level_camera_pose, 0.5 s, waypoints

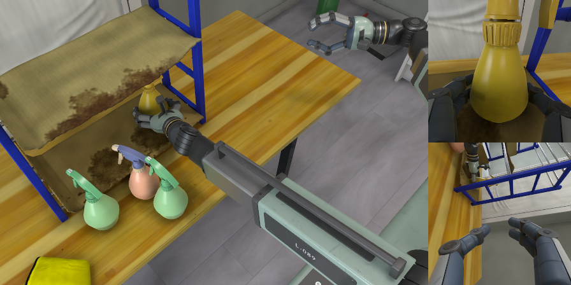R 258 609 842, -99 9 12, -7 -98 16, 30, tips 0 -25 145, 12 23 146, -12 23 147. L -196 793 753, -49 35 80, 86 2 51, 79, tips 0 50 146, 12 -47 147, -12 -46 147. Camera 874, -1 79 62, 100 2 0
R565652460401509512493402516030t500500500i500500500m500500500 L451698438451535580586502551079t500500500i500500500m500500500

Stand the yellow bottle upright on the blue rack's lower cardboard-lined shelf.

R564652460401509512493402516030 L451699438451535580586502551103t500511499i500487500m500487499
